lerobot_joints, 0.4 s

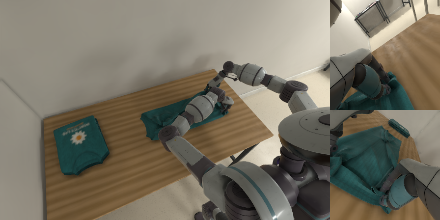R joints 97 43 -82 65 119 -67 -80, 818 -257 23, 1 4 -100, 0 100 4, 5, tips 21 42 154, 30 67 155, 6 67 155. L joints 85 12 -75 90 71 -60 -20, 625 -256 24, 1 -2 -100, -1 100 -2, 4, tips 21 -44 154, 30 -67 156, 5 -68 155. Torso joints 449. Base. Camera 98 501 1080, 53 -26 -81, -40 -92 3
{"right_j1.pos": 97.0, "right_j2.pos": 42.7, "right_j3.pos": -82.4, "right_j4.pos": 64.6, "right_j5.pos": 119.0, "right_j6.pos": -67.5, "right_j7.pos": -80.4, "right_grip.pos": 4, "right_thumb_x.pos": 21.0, "right_thumb_y.pos": 41.6, "right_thumb_z.pos": 154.2, "right_index_x.pos": 30.0, "right_index_y.pos": 66.8, "right_index_z.pos": 155.1, "right_middle_x.pos": 5.7, "right_middle_y.pos": 66.9, "right_middle_z.pos": 154.8, "left_j1.pos": 84.8, "left_j2.pos": 11.6, "left_j3.pos": -75.1, "left_j4.pos": 89.6, "left_j5.pos": 70.9, "left_j6.pos": -60.4, "left_j7.pos": -20.0, "left_grip.pos": 3, "left_thumb_x.pos": 21.4, "left_thumb_y.pos": -43.6, "left_thumb_z.pos": 153.9, "left_index_x.pos": 30.3, "left_index_y.pos": -67.3, "left_index_z.pos": 155.7, "left_middle_x.pos": 5.4, "left_middle_y.pos": -67.8, "left_middle_z.pos": 155.1, "t1.pos": 448.7, "forward.pos": 0.0, "left.pos": 0.0, "turn_left.pos": 0.0}

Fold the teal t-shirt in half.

{"right_j1.pos": 96.8, "right_j2.pos": 42.5, "right_j3.pos": -82.4, "right_j4.pos": 64.2, "right_j5.pos": 119.0, "right_j6.pos": -67.5, "right_j7.pos": -80.5, "right_grip.pos": 0, "right_thumb_x.pos": 23.4, "right_thumb_y.pos": 63.2, "right_thumb_z.pos": 147.2, "right_index_x.pos": 29.1, "right_index_y.pos": 52.4, "right_index_z.pos": 150.2, "right_middle_x.pos": 6.1, "right_middle_y.pos": 59.2, "right_middle_z.pos": 152.0, "left_j1.pos": 84.7, "left_j2.pos": 11.6, "left_j3.pos": -75.2, "left_j4.pos": 89.2, "left_j5.pos": 71.0, "left_j6.pos": -60.3, "left_j7.pos": -20.3, "left_grip.pos": 0, "left_thumb_x.pos": 23.4, "left_thumb_y.pos": -63.2, "left_thumb_z.pos": 146.7, "left_index_x.pos": 29.2, "left_index_y.pos": -52.8, "left_index_z.pos": 149.4, "left_middle_x.pos": 6.3, "left_middle_y.pos": -59.9, "left_middle_z.pos": 151.3, "t1.pos": 448.2, "forward.pos": 0.0, "left.pos": -0.1, "turn_left.pos": 0.0}
